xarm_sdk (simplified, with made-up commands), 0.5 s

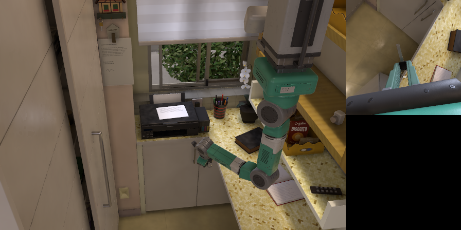R 357 166 1004, 40 -16 -90, 66 -63 41, 17. Base. Camera -1076 560 2374, 81 -11 -58, -13 -99 1
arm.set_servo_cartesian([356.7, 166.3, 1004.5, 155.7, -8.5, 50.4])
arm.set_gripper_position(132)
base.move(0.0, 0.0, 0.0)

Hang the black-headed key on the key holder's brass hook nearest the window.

arm.set_servo_cartesian([376.8, 261.4, 1094.2, 142.1, -1.6, 69.3])
arm.set_gripper_position(2)
base.move(-0.1, 0.0, 0.0)
